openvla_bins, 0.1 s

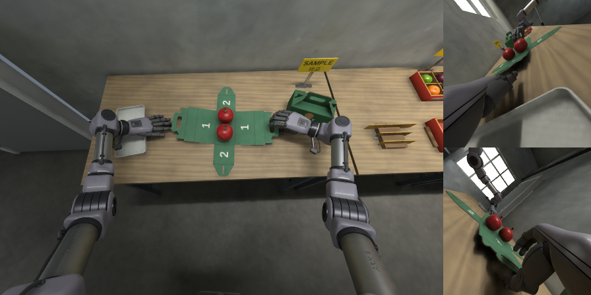R 242 -93 795, -54 -7 84, -75 -42 -51, 46, tips 15 16 124, 23 78 125, 5 78 125, -14 78 122, -35 79 110. L -317 -54 849, 18 28 94, -91 42 5, 29, tips 55 -104 74, 30 -144 97, 5 -154 102, -20 -145 98, -44 -122 86. Base. Head 3 69. Camera 744, 0 -36 -93

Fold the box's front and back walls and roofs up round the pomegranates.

126 128 127 128 128 128 124 128 128 128 128 128 128 128 128 128 128 128 128 128 128 128 138 128 126 128 130 127 77 128 128 128 128 128 128 128 128 128 128 128 128 128 128 128 128 128 128 128 128
